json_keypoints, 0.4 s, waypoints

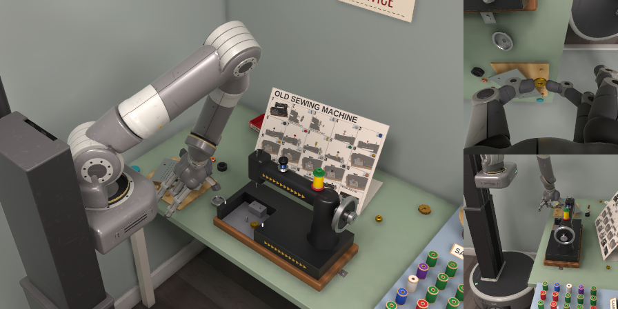R 417 102 100, 7 37 -93, -100 8 -4, 18, tips 0 -22 158, 30 106 170, 0 19 160, -30 105 171. Base. Camera -494 -939 1321, 57 54 -62, 67 -74 -2
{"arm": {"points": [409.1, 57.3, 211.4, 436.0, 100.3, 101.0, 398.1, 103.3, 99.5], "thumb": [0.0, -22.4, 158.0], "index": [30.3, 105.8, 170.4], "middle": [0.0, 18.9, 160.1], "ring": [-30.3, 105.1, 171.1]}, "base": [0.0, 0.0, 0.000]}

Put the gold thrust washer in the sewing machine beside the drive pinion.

{"arm": {"points": [400.0, -75.3, 211.2, 439.4, -46.3, 101.0, 419.6, -34.0, 99.6], "thumb": [0.0, -19.6, 156.8], "index": [30.3, 105.6, 170.5], "middle": [0.0, 15.4, 158.8], "ring": [-30.3, 105.0, 171.2]}}
